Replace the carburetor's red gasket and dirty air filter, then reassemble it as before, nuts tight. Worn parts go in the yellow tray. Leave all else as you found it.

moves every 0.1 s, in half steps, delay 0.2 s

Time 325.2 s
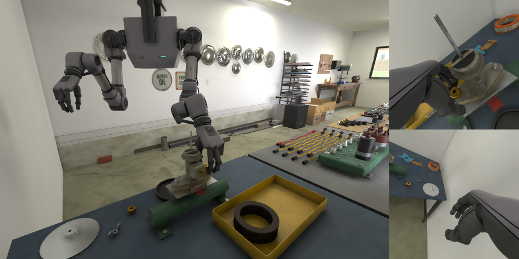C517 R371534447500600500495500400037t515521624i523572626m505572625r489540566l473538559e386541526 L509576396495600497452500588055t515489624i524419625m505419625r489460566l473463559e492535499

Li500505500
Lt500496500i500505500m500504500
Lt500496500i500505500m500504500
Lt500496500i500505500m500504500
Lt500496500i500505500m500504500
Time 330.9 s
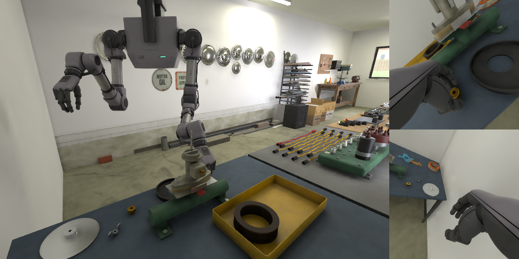C517 R371534447500600500495500400037t515521624i523572626m505572625r489540566l473538559e386541526 L506610431494600498459500591037t515479625i523427626m505428625r489460565l473462559e492542533

L500492500
L500482500
L500474500
L500472502500502500500
L500480502
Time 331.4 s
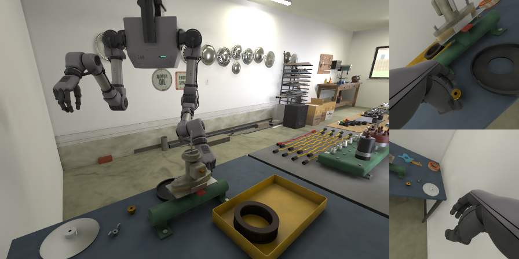C517 R371534447500600500495500400037t515521624i523572626m505572625r489540566l473538559e386541526 L507608431494600498459500591037t515479625i523427626m505428625r489460566l473462559e492542533

L500490500
hold
hold
hold
L504484496t500503500i500498500m500497500
L506464492t500506500i501494500m500494500
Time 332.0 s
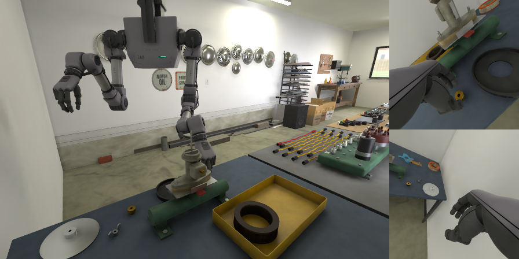C517 R371534447500600500495500400037t515521624i523572626m505572625r489540566l473538559e386541526 L506604431494600498459500591037t515479625i523427626m505428625r489460566l473462559e492542535

L509438486500502500500t500509500i501491500m500491500
L513420481500504502500t500511500i501490500m500489500
L517406475500508504500t500511500i501489500m500489500
L521400471500514506500t500512500i501489500m500489500
L522398465500518508500m500492500
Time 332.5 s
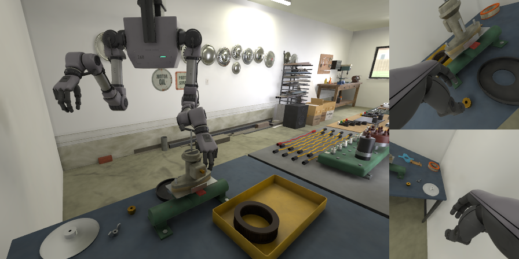C517 R371534447500600500495500400037t515521624i523572626m505572625r489540566l473538559e386541526 L508592429494600497461500592054t515488625i524418626m505418625r489460566l473462559e493542533

L522402461500522508500
L522402455500524510500
L520404451501526512500
L517406445501530512500
L511414441499532512500
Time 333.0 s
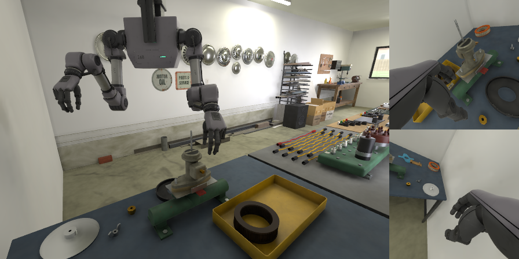C517 R371534447500600500495500400037t515521624i523572626m505572625r489540566l473538559e386541526 L513566419487599499477498597077t515500625i525407626m505407625r489460566l473462559e507541521

L505422440499532514500
L497432440501532516500
L485444445501534516500
L475454447499534514500
L468466453499532514500
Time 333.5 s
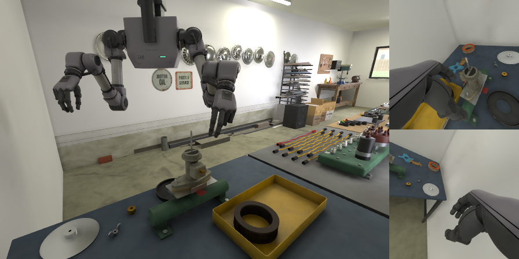C517 R371534447500600500495500400037t515521624i523572626m505572625r489540566l473538559e386541526 L515544404476597505506497600078t515500625i525407626m505407625r489460566l473462559e525531500

L462476456499532514500
L460490462499532514500
L456504468499534514500
L457522476499534514500
L463536482499530514500
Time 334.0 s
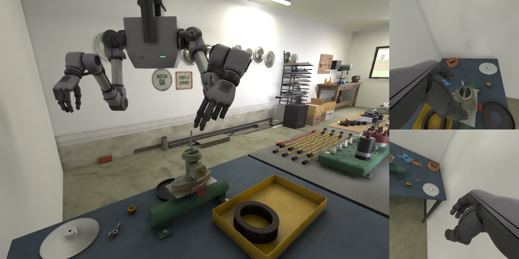C517 R371534447500600500495500400037t515521624i523572626m505572625r489540566l473538559e386541526 L506536392466593514537500593078t515500625i525407626m505407625r489460566l473462559e523521482

L471552487500522510500
L480560491500514506500
L490556496
L498546500500502502500
L502532500
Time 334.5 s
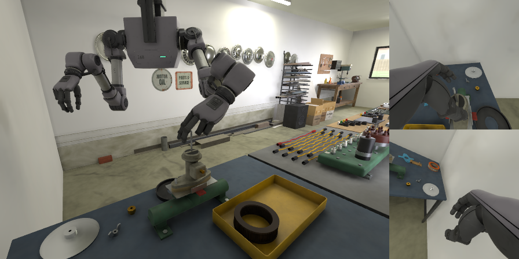C517 R371534447500600500495500400037t515521624i523572626m505572625r489540566l473538559e386541526 L497546388461589523558505582078t515500625i525407626m505407625r489460566l473462559e518515474

L502524500
L500512500
hold
hold
hold
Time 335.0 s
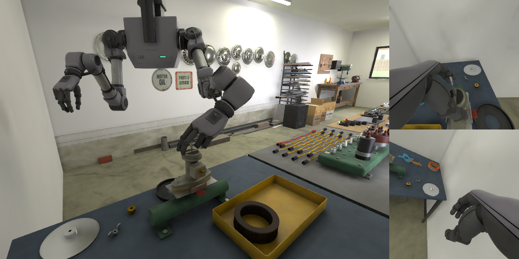C517 R371534447500600500495500400037t515521624i523572626m505572625r489540566l473538559e386541526 L497554388460589523559505581078t515500625i525407626m505407625r489460566l473462559e517516474

hold
L500516500
L500532498
L498544500
L500546500
L500544500
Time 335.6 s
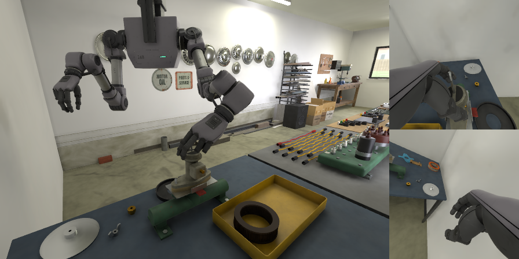C517 R371534447500600500495500400037t515521624i523572626m505572625r489540566l473538559e386541526 L497559388460589523558505581078t515500625i525407626m505407625r489460566l473462559e516515474

L500532498
L500518500
hold
L498504502r500500501
hold
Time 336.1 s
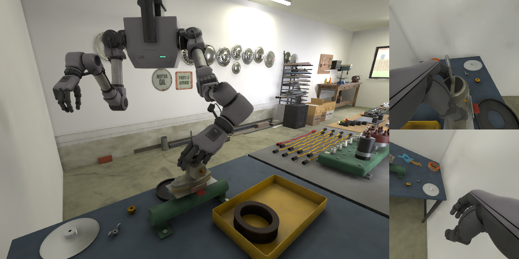C517 R371534447500600500495500400037t515521624i523572626m505572625r489540566l473538559e386541526 L497567387460589523558505581078t515500625i525407626m505407625r489460565l473462559e515514473

hold
Lm500502500
Lt500496500i500503500m500505500
Lm500505500
Lm500505500
Lt500496500i500502500m500505500
Li500502500m500505500
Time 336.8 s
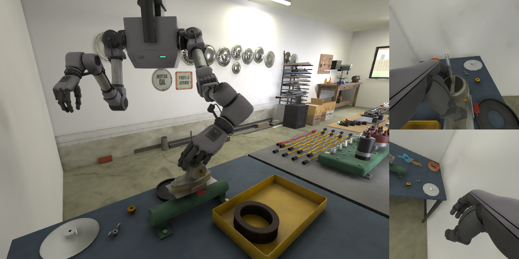C517 R371534447500600500495500400037t515521624i523572626m505572625r489540566l473538559e386541526 L497567387460589523558505581072t515497625i524410626m505411625r489460565l473462559e515514473

Lt500497500i500503500m500505500
Lt500497500m500505500
Lt500497500i500502500m500505500
Lt500496500i500503500m500505500
Lt500496500m500505500
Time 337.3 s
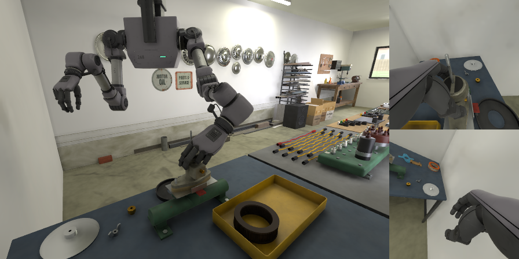C517 R371534447500600500495500400037t515521624i523572626m505572625r489540566l473538559e386541526 L497567387460589523558505581062t515493625i524413626m505418625r489460565l473462559e515514473

Lt500496500i500503500m500499500
Lt500496500i500503500m500499500
Lt500496500i500504500
Lt500496500
Lt500496500i500499500
Lt500500499i500501500m500501500
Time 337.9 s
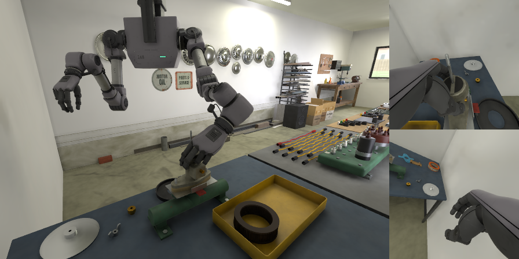C517 R371534447500600500495500400037t515521624i523572626m505572625r489540566l473538559e386541526 L497567387460589523558505581051t515485625i524418626m505420626r489460565l473462559e515514473

Lt501482497i499510499m500510498r500499499l500500499
Lt503464489i498521496m500519494r500500497l500500497
Lt505454482i498526494m500525491r500500497
Lr500500497
Lt505456482i498524495m500525491r500500497l500500498
Lt506457482r500499497l500500498
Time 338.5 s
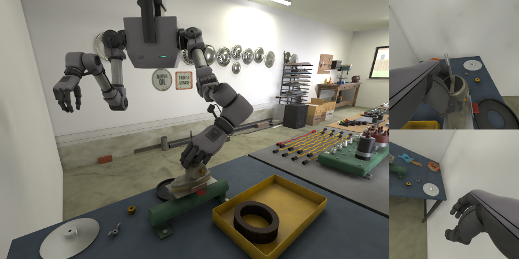C517 R371534447500600500495500400037t515521624i523572626m505572625r489540566l473538559e386541526 L497567388460589523559505581040t515478623i523423624m505424625r489460562l473462556e515514473

Ll500500498
Lr500499497l500499498
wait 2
Li498525494r500499498l500499498
L502498496
hold
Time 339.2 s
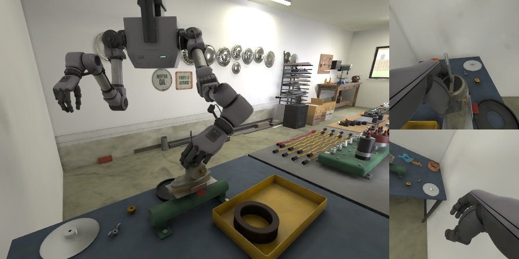C517 R371534447500600500495500400037t515521624i523572626m505572625r489540566l473538559e386541526 L497567388459588523558506581038t513477622i523422624m505426625r488458557l473461553e515514473

hold
L500498498
hold
L500492498
L500482498
L502470496
L502462496498500498500
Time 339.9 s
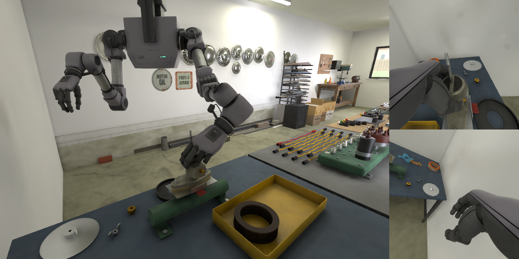C517 R371534447500600500495500400037t515521624i523572626m505572625r489540566l473538559e386541526 L497567388460589523559505581038t513477622i523423624m505426625r488457556l472461551e515514472

L504456496t509458483i498525495l500499499
L504454496
L512458503
L523462519
L540476536500500502500
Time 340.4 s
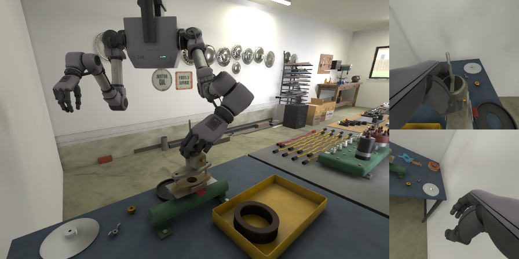C517 R371534447500600500495500400037t515521624i523572626m505572625r489540566l473538559e386541526 L497557388461589523559505581038t515477623i523422624m505426625r488457556l472460550e516515474

L552494546
L550510544
L538514534
L521510517500500502500
hold
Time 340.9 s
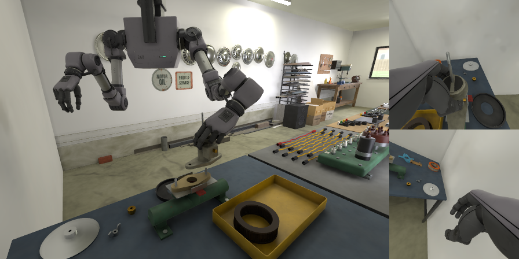C517 R371534447500600500495500400037t515521624i523572626m505572625r489540566l473538559e386541526 L508556398460589523558506581038t515477623i523422624m505426625r488457556l472460550e526520483

hold
L500496498
hold
B501503496
B503509486
B504515477
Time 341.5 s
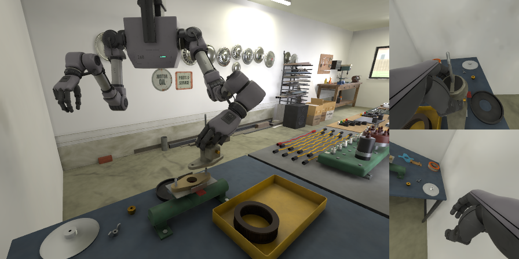C517 R371534447500600500495500400037t515521624i523572626m505572625r489540566l473538559e386541526 L509557399459588523558506581038t515477623i523422624m505426625r488457556l472460550e529521486

B504515478
B502508489
hold
hold
hold
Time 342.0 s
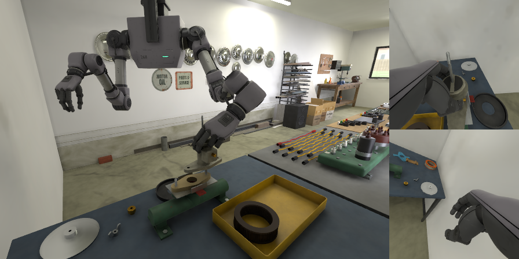C517 R371534449500600500489500401037t515521624i523572626m505572625r489540566l473538559e391541528 L507557394461588525563506577038t515477623i523422624m505426625r488457556l472460550e531521479

hold
hold
L511494509t506458483m500523490
L525490524
L545490544
